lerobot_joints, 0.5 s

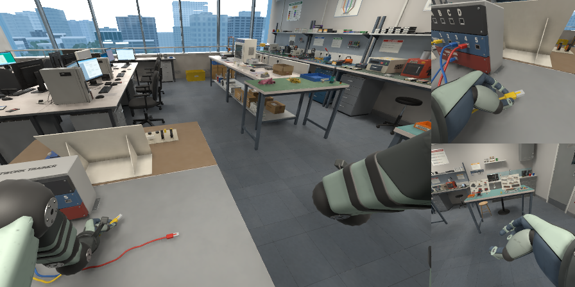R joints 157 8 -7 131 53 18 117, 450 -466 1127, 77 -31 -56, -38 -93 -1, 19, tips 13 17 104, 13 61 105, 5 36 62, -8 34 56. L joints 119 0 -15 105 -10 44 68, 613 275 936, 61 -47 -64, -60 -80 1, 3, tips 13 -29 104, 13 -52 105, 5 -37 55, -8 -34 50. Torso joints 759. Base. Camera 144 -15 1516, 84 -15 -52, -17 -99 0
{"right_j1.pos": 157.1, "right_j2.pos": 8.2, "right_j3.pos": -6.9, "right_j4.pos": 131.0, "right_j5.pos": 53.0, "right_j6.pos": 17.6, "right_j7.pos": 117.3, "right_grip.pos": 24, "right_thumb_x.pos": 13.0, "right_thumb_y.pos": 17.3, "right_thumb_z.pos": 104.5, "right_index_x.pos": 12.5, "right_index_y.pos": 61.3, "right_index_z.pos": 105.1, "right_middle_x.pos": 5.4, "right_middle_y.pos": 36.5, "right_middle_z.pos": 62.3, "right_ring_x.pos": -8.3, "right_ring_y.pos": 34.0, "right_ring_z.pos": 55.7, "left_j1.pos": 119.5, "left_j2.pos": -0.2, "left_j3.pos": -15.3, "left_j4.pos": 105.1, "left_j5.pos": -9.8, "left_j6.pos": 44.0, "left_j7.pos": 67.9, "left_grip.pos": 3, "left_thumb_x.pos": 12.9, "left_thumb_y.pos": -28.8, "left_thumb_z.pos": 103.6, "left_index_x.pos": 13.2, "left_index_y.pos": -51.7, "left_index_z.pos": 104.6, "left_middle_x.pos": 5.5, "left_middle_y.pos": -36.5, "left_middle_z.pos": 54.9, "left_ring_x.pos": -8.4, "left_ring_y.pos": -34.2, "left_ring_z.pos": 49.5, "t1.pos": 759.4, "forward.pos": 0.0, "left.pos": 0.0, "turn_left.pos": 0.0}

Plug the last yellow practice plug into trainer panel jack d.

{"right_j1.pos": 157.0, "right_j2.pos": 8.2, "right_j3.pos": -6.9, "right_j4.pos": 130.8, "right_j5.pos": 53.0, "right_j6.pos": 17.5, "right_j7.pos": 117.2, "right_grip.pos": 24, "right_thumb_x.pos": 12.7, "right_thumb_y.pos": 17.0, "right_thumb_z.pos": 104.3, "right_index_x.pos": 12.2, "right_index_y.pos": 61.7, "right_index_z.pos": 104.8, "right_middle_x.pos": 5.3, "right_middle_y.pos": 36.8, "right_middle_z.pos": 62.0, "right_ring_x.pos": -8.3, "right_ring_y.pos": 33.8, "right_ring_z.pos": 56.4, "left_j1.pos": 134.2, "left_j2.pos": -0.4, "left_j3.pos": -9.7, "left_j4.pos": 111.2, "left_j5.pos": 17.3, "left_j6.pos": 30.5, "left_j7.pos": 90.7, "left_grip.pos": 0, "left_thumb_x.pos": 13.9, "left_thumb_y.pos": -36.8, "left_thumb_z.pos": 101.2, "left_index_x.pos": 14.6, "left_index_y.pos": -43.6, "left_index_z.pos": 102.1, "left_middle_x.pos": 5.5, "left_middle_y.pos": -37.1, "left_middle_z.pos": 53.4, "left_ring_x.pos": -8.4, "left_ring_y.pos": -36.1, "left_ring_z.pos": 47.1, "t1.pos": 759.4, "forward.pos": 0.1, "left.pos": 0.1, "turn_left.pos": 0.0}
